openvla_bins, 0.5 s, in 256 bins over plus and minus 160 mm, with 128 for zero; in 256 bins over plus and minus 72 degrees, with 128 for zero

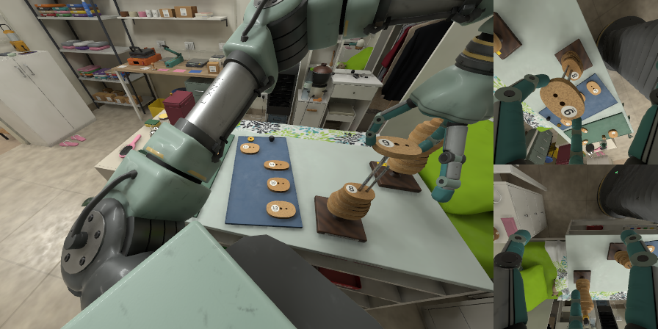R 568 84 69, 0 71 71, -73 -48 48, 142, tips 0 -82 147, 71 41 147, -71 41 147. L 307 -26 324, 1 67 74, -23 73 -65, 130, tips 0 112 126, 47 -26 146, -47 -25 147. Base. Head 43 45. Camera 541, 0 -71 -71

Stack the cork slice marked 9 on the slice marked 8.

128 128 128 128 128 128 255 128 128 128 128 128 128 128 128 128 128 133 133 128 128 128 206 128 128 128 128 128 128 128 128 128 128 128 128 128 128
